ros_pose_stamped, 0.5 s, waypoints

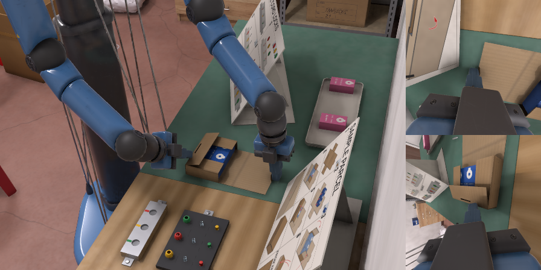R 383 49 49, -18 74 -65, 59 -45 -67, 0. L 564 222 16, 9 6 -99, -84 -54 -11, 0. Base. Camera 1336 -427 1012, -67 37 -65, 53 84 -6
right_pose: {position: {x: 0.3829, y: 0.0486, z: 0.0486}, orientation: {x: -0.850, y: -0.322, z: -0.052, w: 0.412}}
right_gripper: {position: 0.0000}
left_pose: {position: {x: 0.5640, y: 0.2223, z: 0.0156}, orientation: {x: -0.877, y: 0.478, z: -0.026, w: 0.046}}
left_gripper: {position: 0.0000}
base: {forward: 0.0000, left: 0.0000, turn_left: 0.000}

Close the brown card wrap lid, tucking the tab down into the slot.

right_pose: {position: {x: 0.3816, y: 0.0485, z: 0.0438}, orientation: {x: -0.854, y: -0.321, z: -0.049, w: 0.407}}
right_gripper: {position: 0.0003}
left_pose: {position: {x: 0.5370, y: 0.2042, z: 0.0882}, orientation: {x: -0.880, y: 0.472, z: -0.023, w: 0.046}}
base: {forward: -0.0001, left: -0.0001, turn_left: 0.000}
